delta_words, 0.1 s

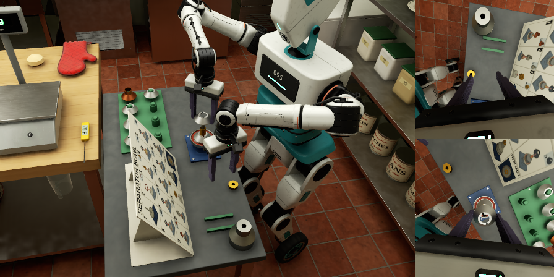R 16 909 1032, 0 100 1, -92 0 39, 66. L 82 932 786, 0 100 -1, -88 0 -48, 68. Base. Camera 1953, 3 70 71, 100 -4 0

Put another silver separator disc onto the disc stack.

R down 9 tipnear 1 ccw 3 close 10 L away 1 B500500500
